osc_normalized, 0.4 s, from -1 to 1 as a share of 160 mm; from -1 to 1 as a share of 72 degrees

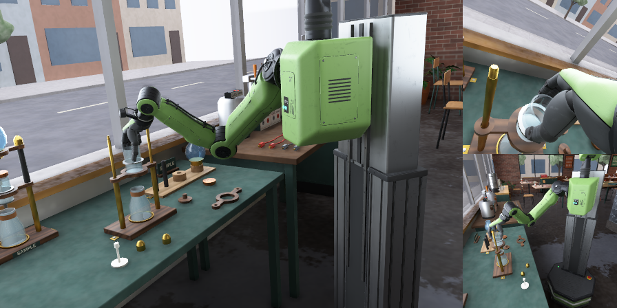R 529 -423 252, 15 0 -99, 34 -94 5, 48, tips 18 13 124, 23 75 125, 6 77 125, -10 44 56. Base. Camera 488 890 595, -22 -94 -28, -97 24 -7

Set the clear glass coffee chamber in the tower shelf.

[-0.002, 0.004, -0.080, 0.001, 0.000, 0.008, 0.32, 0.000, 0.000, 0.000, 0.000, 0.000, 0.000, 0.000, 0.000, 0.000, 0.000, 0.000, 0.000, 0.000, 0.000, 0.000]
